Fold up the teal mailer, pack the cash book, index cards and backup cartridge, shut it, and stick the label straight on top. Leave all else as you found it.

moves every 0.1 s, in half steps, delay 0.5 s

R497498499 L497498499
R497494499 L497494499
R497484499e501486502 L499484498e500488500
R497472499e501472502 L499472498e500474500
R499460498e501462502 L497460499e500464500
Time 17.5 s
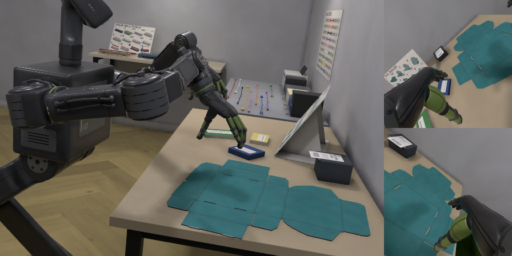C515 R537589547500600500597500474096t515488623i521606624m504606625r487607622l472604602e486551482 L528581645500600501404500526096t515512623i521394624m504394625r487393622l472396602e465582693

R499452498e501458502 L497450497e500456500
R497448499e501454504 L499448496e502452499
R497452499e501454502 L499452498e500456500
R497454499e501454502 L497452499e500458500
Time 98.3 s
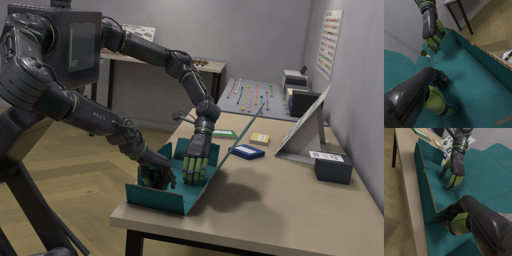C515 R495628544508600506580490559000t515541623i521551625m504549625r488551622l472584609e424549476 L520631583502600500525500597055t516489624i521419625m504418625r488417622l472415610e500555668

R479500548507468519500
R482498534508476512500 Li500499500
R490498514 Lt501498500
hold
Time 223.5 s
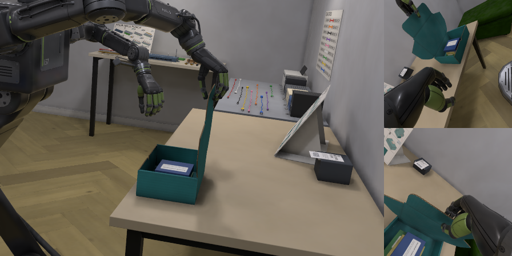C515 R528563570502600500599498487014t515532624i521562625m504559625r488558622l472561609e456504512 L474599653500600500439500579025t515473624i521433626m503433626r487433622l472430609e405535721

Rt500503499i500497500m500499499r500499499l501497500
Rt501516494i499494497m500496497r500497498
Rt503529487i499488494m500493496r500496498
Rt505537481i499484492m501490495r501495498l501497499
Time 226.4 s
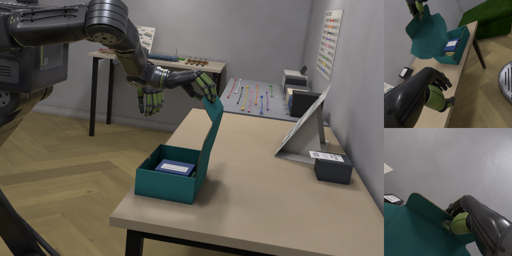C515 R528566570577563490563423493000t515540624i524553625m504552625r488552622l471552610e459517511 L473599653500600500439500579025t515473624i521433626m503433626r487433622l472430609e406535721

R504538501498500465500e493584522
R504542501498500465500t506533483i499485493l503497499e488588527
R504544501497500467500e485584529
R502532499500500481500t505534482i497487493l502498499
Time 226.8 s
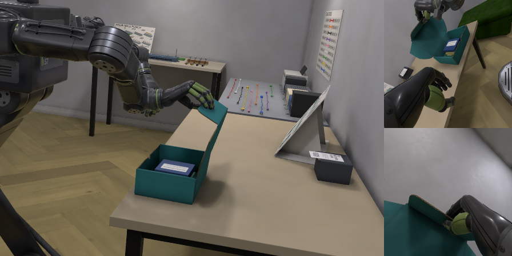C515 R528572570591540489540408496000t513540624i518553625m503552625r488552622l471551610e461534513 L473600653500600500439500579025t515473624i521433626m503433626r487433622l472430609e406535721

R498518501501500496500t505534482i495488494
hold
Ri500485493m503486493
hold
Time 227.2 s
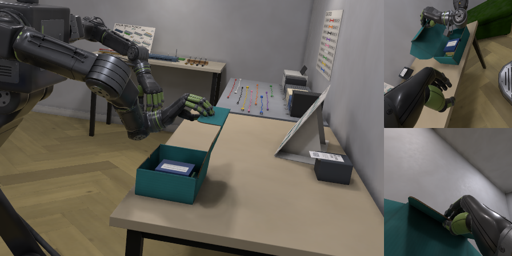C515 R528577570598513488513401498000t514540624i522552625m502552625r488552622l472550609e460550517 L473599653500600500439500579025t515473624i521433626m503433626r487433622l472430609e406535721

hold
hold
hold
hold
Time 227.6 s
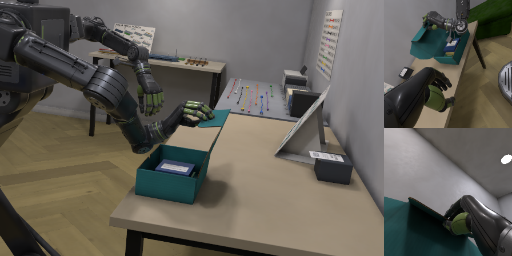C515 R529579570599503487503400500000t513540624i520552624m501554625r488553622l472550609e459556519 L473599653500600500439500579025t515473624i521433626m503433626r487433622l472430609e406535721

hold
Rt507534482m504485492l501498499
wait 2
Rm499488494r500494497
hold
R500510500
R497508499502500506500t506526488i499489495m501490495r501496498l501499500 Lt500505500i500495500m501495500r500495500l500495500
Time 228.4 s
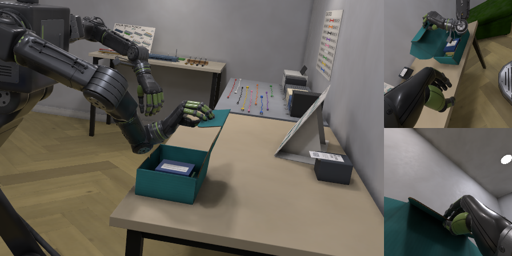C515 R529579570599503487503400500000t513540624i521552625m502553625r488553622l472550609e459556519 L473599653500600500439500579025t515473624i521433626m503433626r487433622l472430609e406535721

R481500500502504512500t502509497i500496498m501496498r501499500l501500500e497502486
R462490505503508520500t500499500i500501500m501501500r500501500l500501500e493506473 Lt500505500i500496500
R446482509504508524500t500497500i500503500m500503500r500503500l500503500e488512466
R438480509505506521500t500495500i500505500m501505500r500505500e484520467
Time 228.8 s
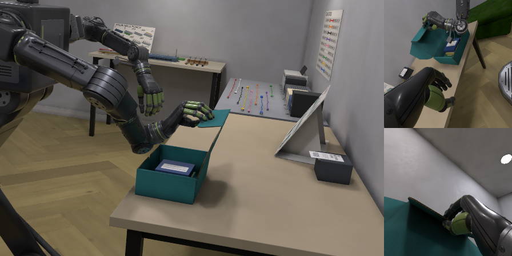C515 R529579570599503487503400500000t513540624i521552625m504553625r487553622l471550609e459557519 L473599653500600500439500579025t515473624i521433626m503433626r487433622l472430609e406535721

R425478510504504518500t501483500i501518500m501513499r500515500l500522500e477538470
R419480505505502515500i499520500m500520500r501517499l501517500e469552471
R428484489515502518500t501489500i499513500m499513500r501513499l501518500e460556465
R446490472525502523500i499503500l501509499e454554461
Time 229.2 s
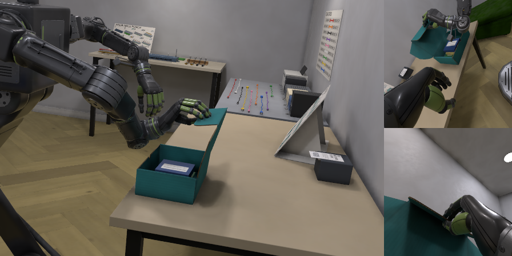C515 R525578570598510485510400499000t513539624i522553625m504554626r487554622l472550609e458556516 L474599653500600500439500579034t515477625i521428626m504429626r487428622l472426609e406535721

R465496459529500522500m499499500r500501500l500505500e449552458
R480500454531500521500m500498500l500501500e447548457 L505496496500498500500
R486502454533500520500e444546462 L543484489494492502500
R488502455533500520500e444540467 L583470482489486504500
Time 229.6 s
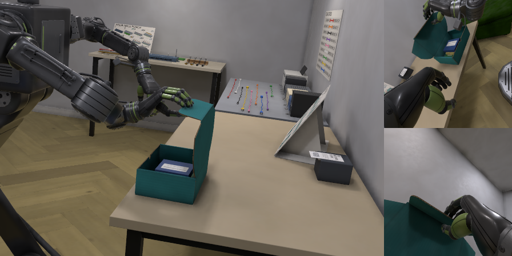C515 R509574573596524483523403494027t514526624i522569625m505567625r487567622l471566610e453564509 L474599653500600500439500579035t515478625i521428626m504428626r487428622l472426609e406536721

R490504453531500521500e454522465 L600466476484480508500
R489504451530500519500e463504462 L601466473482478509500
R487504452530500519500e466496459 L596470471481476507500
R486504454533500520500e468490458 L589472471479472507500
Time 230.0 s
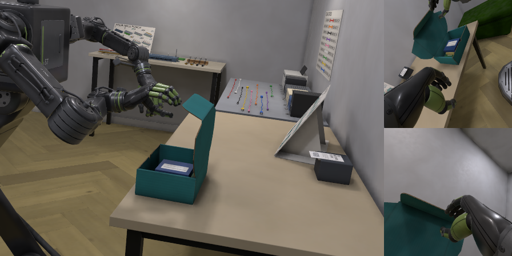C515 R501574565590543490539412475035t515522624i521572625m504572626r488572621l472575609e442575499 L474599653500600500438500579035t515478625i521428626m504428626r487428622l472426609e406535721

R486504454533500520500 L579478472477472508500
R487504452531500521500 L573480472477472508500
R487504452531500523500 L567484472477470508500
R489506451531500523500 L562484472477470508500
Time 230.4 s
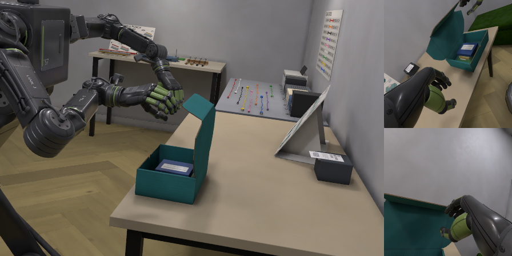C515 R498576556582557502552427455035t515522624i521572625m504571626r488572621l472574609e432580491 L494593648495599488428504569035t515478625i521428626m504428626r487428622l472426609e424530717

R493508450531500521500 L558486471477472508500
R497506448529498522500e452456447 L554488473477472508500e537492472
R503508448529494522500e449446446 L550488474478470510500e535490473
R515508446529490522500e449442450 L548488473478470510500e533494474
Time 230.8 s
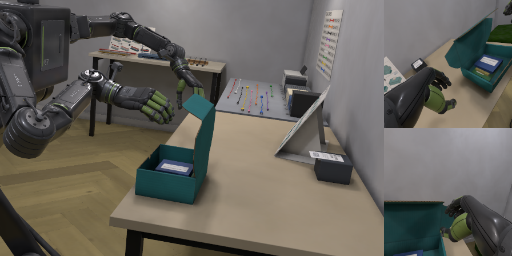C515 R496578546572567518562449440035t515522624i521572625m504571625r488572621l472574609e424577481 L513588641492595471415509552035t515478625i521428626m504428626r487428622l472426609e437527711

R537512442526484519500e456446460 L543492472477472508500e531494474
R560510443520476514500 L535492473479472507500e527484474
R577512454512470509500 L517494469480472509500e518474479
R584512466503468503500 L498500465480474509500
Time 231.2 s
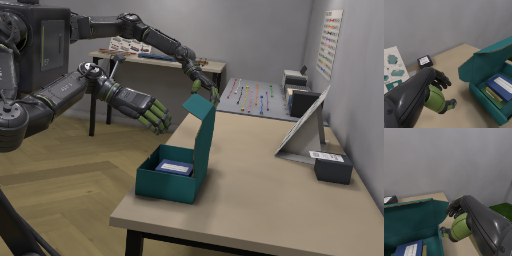C515 R494580536560572535569476432034t515522624i521572625m504571625r488572621l472574609e414570470 L526585635494588453405509530035t515478625i521428626m504428626r487428622l472426609e446527705

R565514486499476498500 L489508470485484505500
R537516504499488498500 L491512474492494503500e521470469
R520520514497492499500 L491516474495500504500e519496476
R516520516497492499500 L492518471e509544501
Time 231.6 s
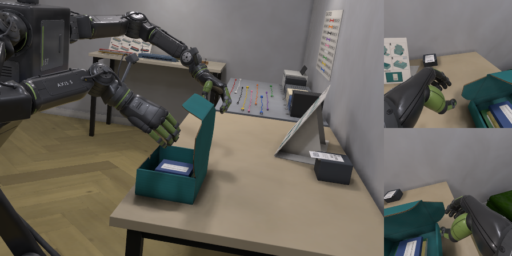C515 R502582524544571555579498439034t515522624i521572625m504571625r488572621l472574609e405559461 L536583628499579438400505508035t515478625i521428626m504428626r487428622l472426609e452524700

R518526521499492498500 L496526472498502501500e508566506
R520532531500494500500 L503534471497504499500e517544488
R511526526500496500500 L501524474e519520481
R504510511 L500508487e509510490
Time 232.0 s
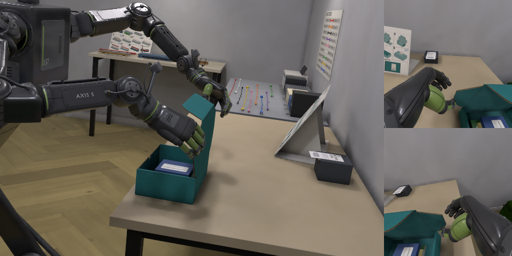C515 R515586521533570563588501453034t515522624i521572625m504571626r488572621l472574609e411558463 L536584621504572431400501495035t515478625i521428626m504428626r487428622l472426609e456516694

Le503504497
hold
hold
hold
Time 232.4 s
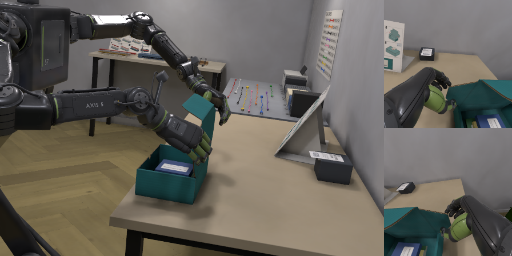C515 R519592526529571564591500458034t515522624i521572625m504571626r488572621l472574609e416562467 L536590615502570429400500497035t515478625i521428626m504428626r487428622l472426609e459525692

L497500499
L495498498
R498498501
hold
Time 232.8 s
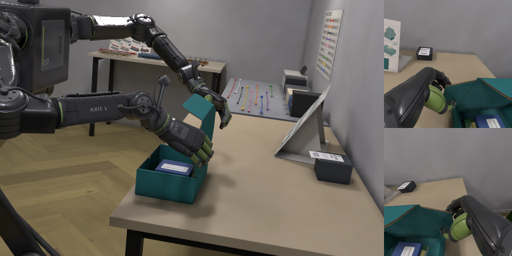C515 R520594527529570565591500459034t515522624i521572625m504571626r488572621l472574609e417563468 L536592613502570429400500498035t515478625i521428626m504428626r487428622l472426609e460526692

L496498499
hold
Rt500505500i500497500m500495500r500496500l500495500 Lt500494500i500505500m500505500r500505500l500505500
R498498501 Li500506500m500506500
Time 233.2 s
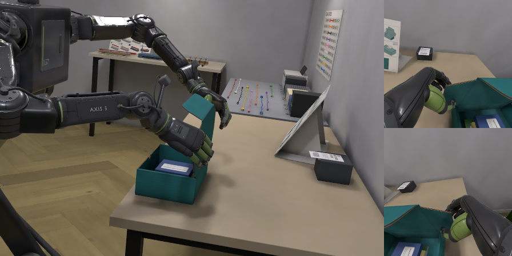C515 R520594527529571565591500459034t515522624i521572625m504571626r488572621l472574609e417563468 L536592613502570429400500498035t515478625i521428626m504428626r487428622l472426609e460527692

Ri500496501m500494500r500496500l500495500 Lt500494500i500506500r500506500l500505500
Rt500504500i500497501m500494500r500496500l500495500 Lt500495500i500506500m500506500r500506500l500505500
Rt500504500i500496500m500495500r500496500l500494500 Lt500495500i500506500m500506500r500506500l500505500
Rt500504500i500493500m500494500r500496500l500494500 Lt500496500i500506500m500506500r500506500l500505500
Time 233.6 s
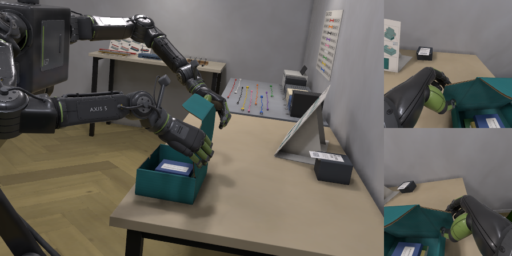C515 R520593527529571565591500459034t515522624i521572625m504571626r488572621l472574609e417563468 L536592613502570429400500498035t515478625i521428626m504428626r487428622l472426609e459527692

Rt500504500i500493500m500494500r500496500l500494500 Lt500495500i500506500m499506500r500506500l500505500
Rt500504500i500494500m500494500r500496500l500494500 Lt500495500i500506500m499506500r500506500l500505500
Rt500504500i500493500m500494500r500496500l500494500 Lt500495500i500506500m500506500r500506500l500505500
Rt500504500i500493500m500494500r500496500l500494500 Lt500495500i500507500m500506500r500506500l500505500
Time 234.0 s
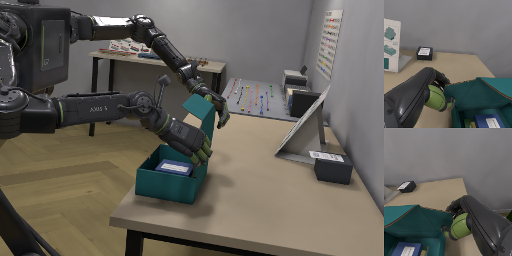C515 R520594527529571565591500459023t515528624i521567626m504564626r488567621l472567610e417563468 L536592613502570429400500498020t515471625i521436626m504436626r487436622l472432609e459527692

Rt500504500i500494500m500494500r500496500l500494500 Lm500505500r500505500l500505500
Rt500504500i500494499m500499499r500496500 Lt501490496i499505497m500502498r501503499l500508500
Rr500496500 Lt502480492i499509495m501504497r501505498
Rt501509497i499494498m500496498r500489500l500495500 Lt503471486i499511493m501506495r501506497
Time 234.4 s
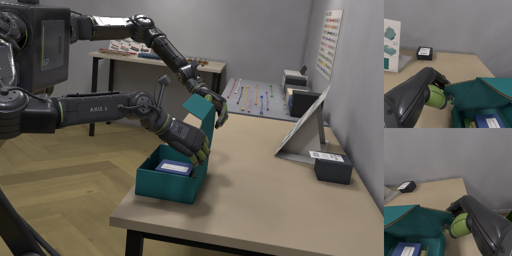C515 R520594527529570565591500459011t515533624i521560626m504557626r488562621l472560610e417563468 L536592613502570429400500498007t515465625i521443626m504443626r487443622l472439609e459527692

Rt502518493i499490496m500491497 Lt503474488
Rt503526487i498485493m500489495r501496498 Lt503474488i499513494m500507496l501502500
Rt503526488m500492496r501495498 L498496501m500507497r501505498
Rt503527488i499485494m501491496
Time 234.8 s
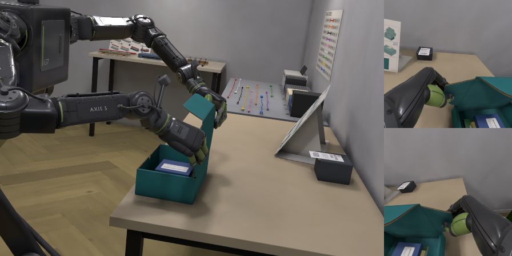C515 R520593527529571565591500459002t515536625i521552626m504554626r488557621l472553610e417563468 L536592613502570429400500498000t515463625i521449625m504447626r487446623l472446609e459527692

Rr500497499
Ri502485493r501496498
Rm501492496r501496498
hold
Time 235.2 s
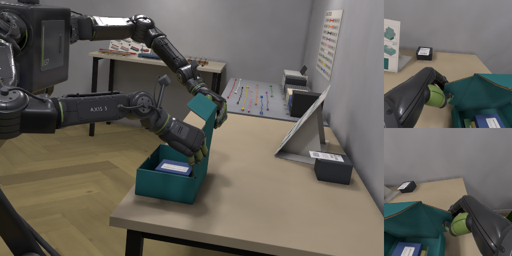C515 R520593527529570565591500459000t515538624i519550625m503551625r487552622l472549610e417563468 L536592613502570429400500498000t516461624i522449624m504447624r487447622l472449609e460527692

Rt501527488i497487494
R497496503 L496494499
hold
R497496503 L496494499500500500500
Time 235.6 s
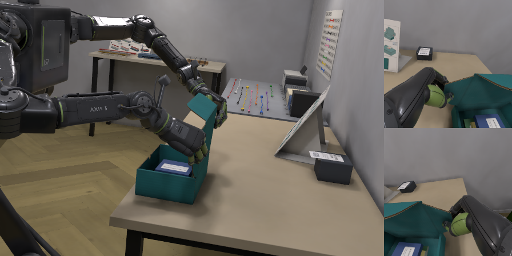C515 R520594527529571565591500459000t515538624i521550625m504551626r487551622l472549610e417563468 L536592613502570429400500498000t516461624i523449625m504448625r488447622l473450609e460527692

hold
hold
hold
R491498505500508500500 L487498494501492502500
R486498509498518501500 L482498496501480502500
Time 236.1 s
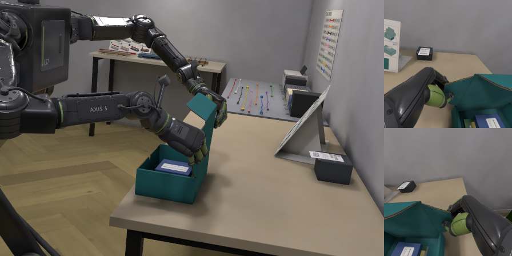C515 R520594527529571565591500459000t516538624i525549625m505551626r488551622l472549610e417563468 L536592613502570429400500498000t516461624i523449625m504448625r488447622l473450609e459527692

R483498512500522500500t502527488r501495497 L481498500500474500500
R484498514500528500500 L480496497499470498500
R482500515500534500500i494486493 L478496493500466500500
R481498517500536500500 L475496490498462501500
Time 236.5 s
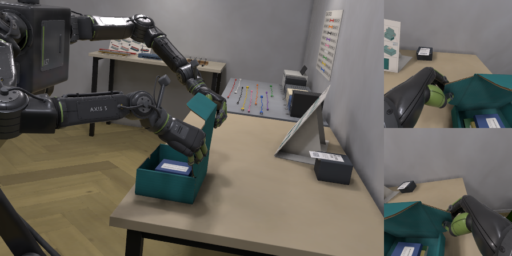C515 R520593527530571564591500458000t516538624i525549625m505551626r488551622l472549610e417563468 L536591613502571429400500497000t516461624i523449625m504448625r488447622l473450609e459527692

R480498522500536500500 L472496487498462501500
R479500524500536500500e523534536 L471496485497462499500
R478500529500536500500e530532543 L470496481499462498500
R480498533500536500500t503527487i493484492m500493496r500497498 L470496475500462500500i496514493
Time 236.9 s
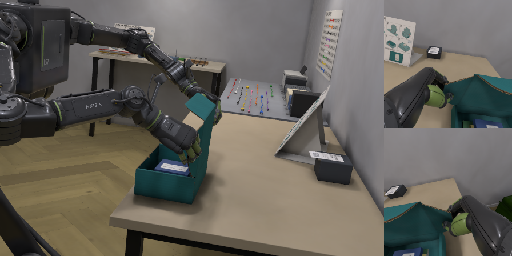C515 R517594528541571557581500442000t515538624i525549625m505551626r488552622l472549610e416567469 L532592613516571432403500477000t515461624i523449625m504448625r488447622l473450609e454540698

R483498536502536499500 L470496470498464501500
R487500541500536500500 L471496466498464501500e538522440
R490500544500534500500 L472500463500462500500e542522428
R498500547500534500500t502526488m501494497r500500501 L477500457500462500500e543524417
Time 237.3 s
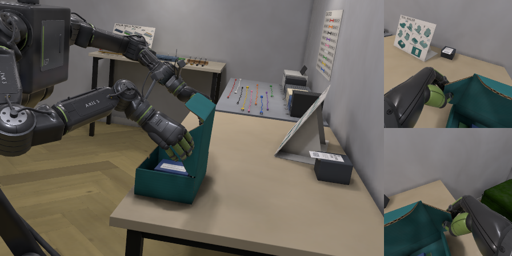C515 R514594531555571543562500422000t516538624i526550625m505550625r488551621l472549610e418575475 L528592612535571439413500450000t515461624i523449625m504448625r488447622l473450609e454547696

R502500548500534500500 L481500454500464500500t505476489
R501500538500522500500m500496498 L487500462501476502500
R500500523t500526488r500499500 Lt502477490i504517494
Lt500479490
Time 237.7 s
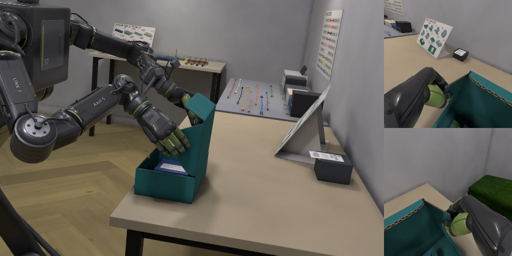C515 R511593537565571527538500407000t516538624i523552626m504550625r488548620l472549610e426582488 L523591607551571451431500428000t514460623i516447625m504448625r488451620l473450609e461552687

hold
Lt494480491i496521491m501506497
R500500511501492502500t499518493i496484494m501496499r500499500 L494496489496508499500t495486494i495516494m501504498
R497500499501484502500t499505499i499496499m500499500r500499500 L499496503497518499500t498496499i500504499m500501500
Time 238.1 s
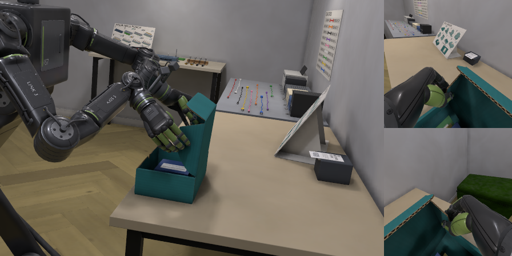C515 R511593543570571512517500401000t518539624i524554626m504550625r488549621l472549610e434586503 L521591601561571465449501414000t517459623i516444625m504447625r488452620l473450609e468557670

R497500484502474499500t500499500i501501500m500501500r500502500l500501500 L502500516497526499500t503502500i505499500m500501499r500499500l500499500
R493502475502472499500t500496500i502504500m500503499r500505500l500504500e467486435 L502498525497528499500t502504500i503497500m500498499r500496500l500496500
R491502467501472502500t500495499i501506499m500508500r500508500l500506500 L502498531500528500500t500505500i502494500m500494500r500493500l500493500
R486500454501468502500t498481500i501518498m500519500r500517501l499523500 L504498547500532500500t497520501i501481499m500480500r500484501l499479501
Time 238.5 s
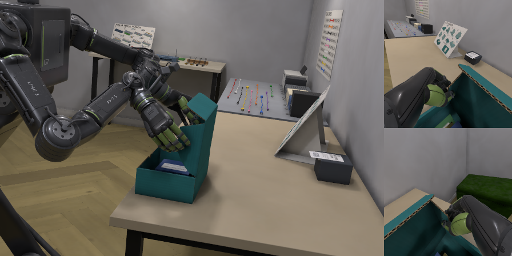C515 R511594543570571511516500401000t518539624i524555627m504550625r488548620l472549610e435586504 L521591601561572465450501414000t520458623i520442627m504447625r488452620l473450609e468557669

R479498442500466500500t498476501i499519499m500530499r500527501l499529500 L502498561500534500500t496524501i499478498m500473500r500473502l499472500e443466592
R475496435502466499500t498482501i498518499m500521499l500524500 L499498570500534500500t495520501i498485498m500481500e436462588
R479498435502466499500i497509500l501513499 L503498569500534500500i498495499m500490500r499486500l500487499
R494500447500466500500t499498500r500506500l501505499 L514498552500536500500m500499500r499494500
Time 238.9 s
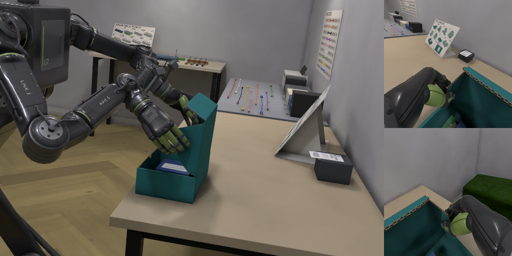C515 R510594540567571523532500405003t518537624i524557627m504552625r488550620l472551610e430585495 L522591605554571455436500423003t521461623i523439627m504446625r488449620l473448609e465555679

R513498459500466500500m500500501 L527498535500536500500i499501500
R528498465500466500500 L538500523500534500500t499501500i499501500
R532498470500466500500 L541500515500534500500
R534498475502466499500 L539500509500534500500
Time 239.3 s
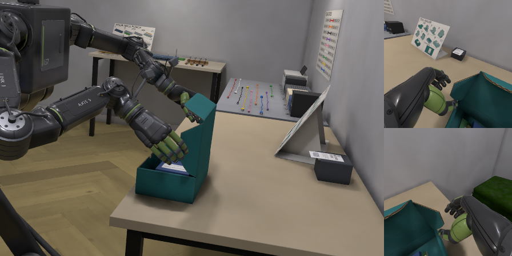C515 R506594527559571539555500417049t516515625i523578625m504580625r488576621l472579610e416578476 L522591618541571443419500442049t517483624i522419625m504421625r488423622l472421610e453548697

R536496483502466499500e518466491 L539496501500534500500
R543494502499472498500e535480504 L536494483499528498500
R547494519499478498500e548496517 L535494462499522498500
R544498529500482500500e550502521 L530498458500518500500
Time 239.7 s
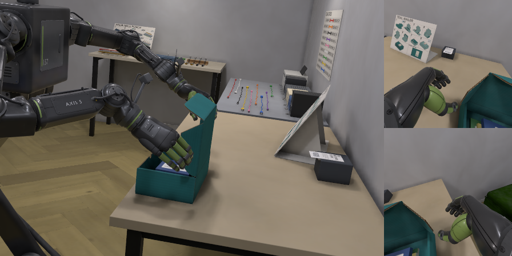C515 R509594519546572552575500434051t515514625i521580625m504580625r488580622l472582609e407567466 L528592625524571434406500465051t515486625i521420625m504420625r487420622l472418609e446543705

R526498519500490500500 L519496474
R506496506
L494496502500500500500
hold
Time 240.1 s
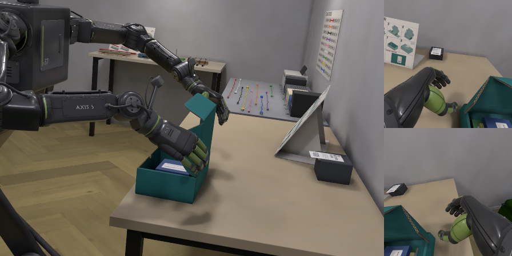C515 R518594518533571562588500453051t515514625i521580625m504580626r488580622l472582609e410561464 L536591622509571430401500488051t515486625i521420625m504420625r487420622l472418609e451536701

L497498499
hold
hold
R498500501 L497500499
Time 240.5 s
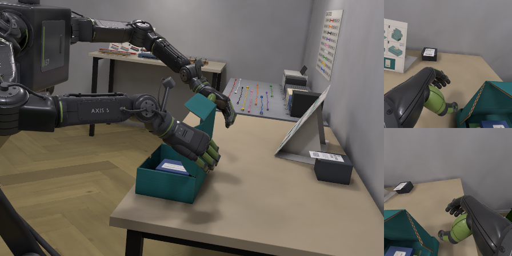C515 R523594521529571564591500459051t515514625i521580625m504580626r488580622l472582609e417561467 L540591618504571430400500494051t515486625i521420625m504420625r487420622l472418609e458532695

R497500499 L499500498
hold
hold
hold
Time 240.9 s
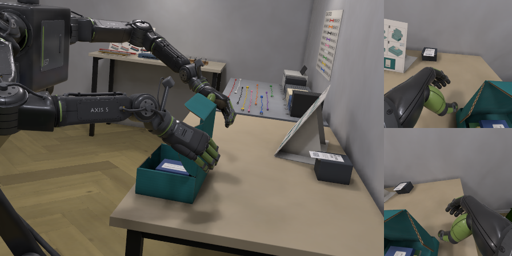C515 R523594521529571564591500459051t515514625i521580625m504580626r488580622l472582609e417561467 L540591618504571430400500494051t515486625i521420625m504420625r487420622l472418609e458532695

R498498537500496500500 L486498473500506500500
R497498571500494500500 L477498447500512500500
R496500578500494500500 L475500441500512500500
R495498570500492500500 L475498447499510498500
R498498566500490500500 L476496445499510498500
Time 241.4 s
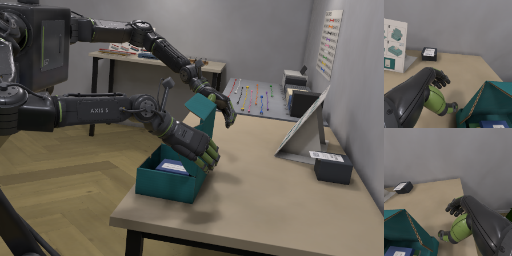C515 R523594521529571564591500459051t515514625i521580625m504580626r488580622l472582609e417561467 L540592618504571430400500494051t515486625i521420625m504420625r487420622l472418609e458532694

R504498564499490498500t503498500 L483498447500508500500t503501500e519502474
R505498543t505497500 L489498463e514498480
Rt505498500 Lt506501500e506500492
Rt505499500
